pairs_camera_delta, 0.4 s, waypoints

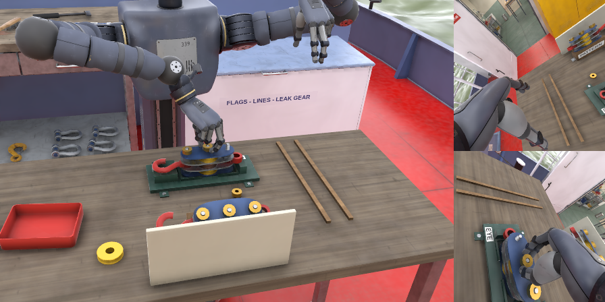R -52 -17 1208, -4 84 54, 88 28 -38, 22, tips 15 28 125, 24 64 126, 7 66 126, -10 43 56, -22 42 51. L 210 -265 1179, -4 84 54, -36 -52 78, 96, tips 15 12 123, 23 -106 124, 6 -106 125, -10 -40 66, -21 -39 60. Base. Camera 734, 4 -84 -54

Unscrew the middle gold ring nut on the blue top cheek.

R: position x=+0 y=+1 z=+0 rotation rx=-1.4 ry=+35.1 rz=+22.4 grip=+10 thumb thumb_x=+0 thumb_y=-4 thumb_z=+0 index index_x=-1 index_y=+7 index_z=+0 middle middle_x=+0 middle_y=+4 middle_z=+0 ring ring_x=+0 ring_y=-2 ring_z=+6 little little_x=+1 little_y=-2 little_z=+5 | L: position x=+0 y=+0 z=+0 thumb thumb_x=+0 thumb_y=+0 thumb_z=+0 index index_x=+0 index_y=+0 index_z=+0 middle middle_x=+0 middle_y=+0 middle_z=+0 ring ring_x=+0 ring_y=+0 ring_z=+0 little little_x=+0 little_y=+0 little_z=+0 | base forward=+0 left=+0 turn_left=+0.0
